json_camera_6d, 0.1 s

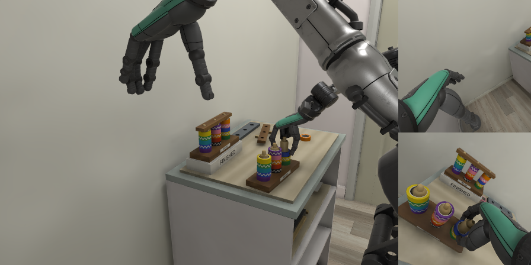R 279 57 1081, -2 96 28, -80 -18 57, 35, tips 15 20 124, 24 70 125, 6 69 125, -10 43 56, -22 42 51. L -38 -67 487, 5 93 36, 83 16 -53, 96, tips 15 12 123, 21 -106 124, 4 -106 125, -13 -107 122, -28 -104 102. Base. Camera 532, -5 -93 -36
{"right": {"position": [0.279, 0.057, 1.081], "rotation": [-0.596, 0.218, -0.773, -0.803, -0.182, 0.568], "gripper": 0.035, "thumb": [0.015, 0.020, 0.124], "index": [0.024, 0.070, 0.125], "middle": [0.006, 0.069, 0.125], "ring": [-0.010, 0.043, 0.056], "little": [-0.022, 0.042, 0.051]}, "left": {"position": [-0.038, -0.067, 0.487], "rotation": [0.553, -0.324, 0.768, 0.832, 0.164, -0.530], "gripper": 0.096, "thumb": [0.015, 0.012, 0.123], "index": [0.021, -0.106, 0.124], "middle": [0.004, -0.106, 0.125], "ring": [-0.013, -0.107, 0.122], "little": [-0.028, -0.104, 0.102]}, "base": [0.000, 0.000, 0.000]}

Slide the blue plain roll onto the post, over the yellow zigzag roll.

{"right": {"position": [0.280, 0.057, 1.080], "rotation": [-0.596, 0.218, -0.773, -0.803, -0.182, 0.568], "gripper": 0.021, "thumb": [0.015, 0.023, 0.124], "index": [0.024, 0.068, 0.125], "middle": [0.006, 0.067, 0.125], "ring": [-0.011, 0.043, 0.055], "little": [-0.021, 0.042, 0.051]}, "left": {"position": [-0.038, -0.067, 0.487], "rotation": [0.553, -0.324, 0.768, 0.832, 0.164, -0.530], "gripper": 0.096, "thumb": [0.015, 0.012, 0.123], "index": [0.021, -0.106, 0.124], "middle": [0.004, -0.106, 0.125], "ring": [-0.013, -0.107, 0.122], "little": [-0.028, -0.104, 0.102]}, "base": [0.000, 0.000, 0.000]}
